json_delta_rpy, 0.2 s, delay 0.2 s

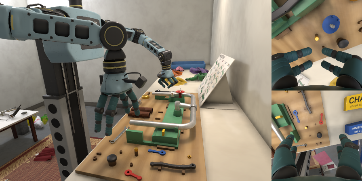R 397 -376 164, -1 0 -100, -26 -96 0, 112, tips 19 -66 131, 19 66 131, -19 66 131, -19 -66 131. L 445 345 63, 7 12 -99, -86 51 0, 20, tips 19 18 109, 19 -18 109, -19 -18 109, -19 18 109. Base. Camera 585 -776 364, -31 91 -26, 95 30 -6

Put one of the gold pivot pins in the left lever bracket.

{"left": {"position": {"x": -2.4, "y": -3.1, "z": -15.0}, "grip": 0.17}}
